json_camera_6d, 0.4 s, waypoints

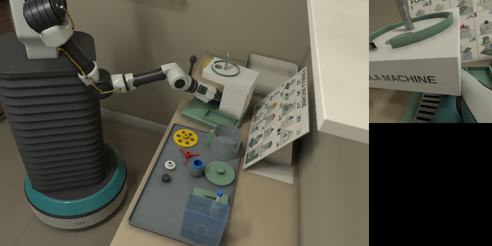R 128 -139 1368, 31 6 95, 87 40 -30, 59, tips 15 -3 125, 15 97 126, 7 45 63, -10 43 56, -22 42 51. Base. Camera 1633, 11 -74 -67
{"arm": {"position": [0.128, -0.139, 1.368], "rotation": [0.395, -0.916, -0.070, 0.866, 0.397, -0.304], "gripper": 0.059, "thumb": [0.015, -0.003, 0.125], "index": [0.015, 0.097, 0.126], "middle": [0.007, 0.045, 0.063], "ring": [-0.010, 0.043, 0.056], "little": [-0.022, 0.042, 0.051]}, "base": [0.000, 0.000, 0.000]}

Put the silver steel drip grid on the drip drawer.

{"arm": {"position": [0.126, -0.137, 1.368], "rotation": [0.387, -0.919, -0.076, 0.867, 0.391, -0.310], "gripper": 0.044, "thumb": [0.016, 0.012, 0.126], "index": [0.015, 0.083, 0.128], "middle": [0.007, 0.045, 0.063], "ring": [-0.011, 0.042, 0.056], "little": [-0.022, 0.041, 0.051]}, "base": [0.000, 0.000, 0.000]}
